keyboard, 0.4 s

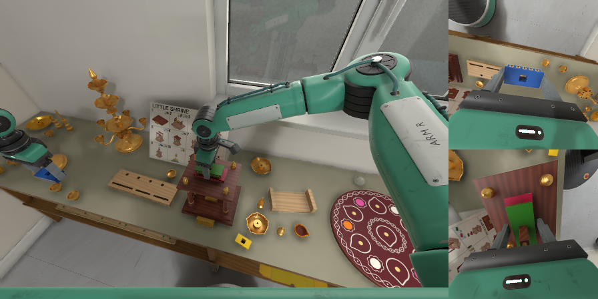R -51 533 402, -2 100 -1, -27 -2 -96, 60. L -550 477 340, 0 100 0, -97 0 24, 76. Base. Head 0 47. Camera 767, 0 73 68, 100 0 0

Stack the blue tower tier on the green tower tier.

R> r4 L> d10 r8 w2 x10
